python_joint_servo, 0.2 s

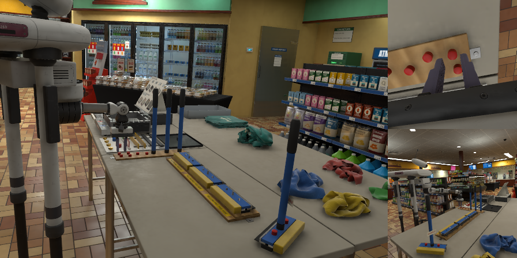R joints -82 82 95 103 99 88 93, 670 248 54, -1 0 -100, -91 41 1, 27. Torso joints 675. Base. Camera -286 -1088 583, 73 64 -24, 66 -74 6
arm.servo_j([-1.431, 1.428, 1.655, 1.795, 1.722, 1.528, 1.619])
arm.gripper.move(0.027)
torso.move(0.675)
base.move(0.000, 0.000, 0.000)

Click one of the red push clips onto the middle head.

arm.servo_j([-1.430, 1.396, 1.684, 1.780, 1.759, 1.504, 1.626])
